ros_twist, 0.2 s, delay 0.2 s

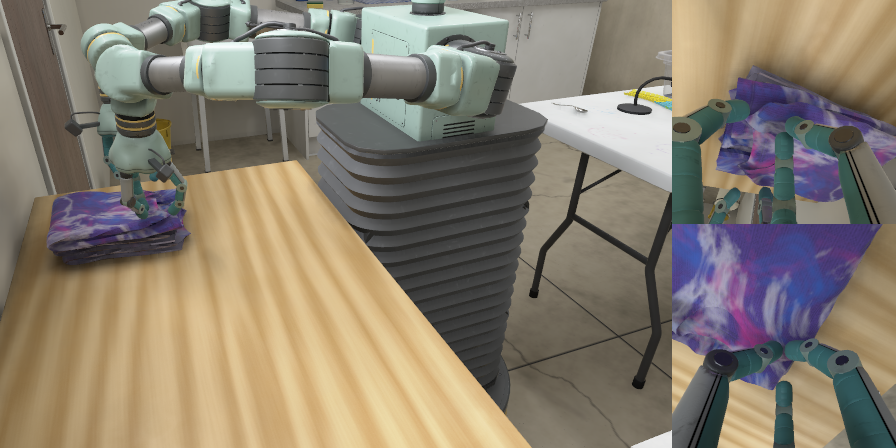R 613 -72 86, 2 15 -99, -8 -98 -15, 26, tips 0 -10 146, 9 5 146, -37 21 147. L 596 67 87, 6 -14 -99, 64 76 -7, 26, tips 0 10 147, 37 -21 147, -9 -5 147. Base. Camera 582 949 509, -31 -82 -49, -93 36 0

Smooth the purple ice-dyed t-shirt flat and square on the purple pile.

right_twist: {linear: {x: 0.002, y: 0.001, z: -0.037}, angular: {x: 0.00, y: 0.00, z: 0.00}}
right_gripper: {position: 0.026}
right_thumb: {thumb_x: 0.000, thumb_y: 0.000, thumb_z: 0.000}
right_index: {index_x: 0.000, index_y: 0.000, index_z: 0.000}
right_middle: {middle_x: 0.000, middle_y: 0.000, middle_z: 0.000}
left_twist: {linear: {x: 0.001, y: 0.001, z: -0.033}, angular: {x: 0.00, y: 0.00, z: 0.00}}
left_gripper: {position: 0.026}
left_thumb: {thumb_x: 0.000, thumb_y: 0.000, thumb_z: 0.000}
left_index: {index_x: 0.000, index_y: 0.000, index_z: 0.000}
left_middle: {middle_x: 0.000, middle_y: 0.000, middle_z: 0.000}
cmd_vel: {linear: {x: 0.000, y: 0.000}, angular: {z: 0.00}}
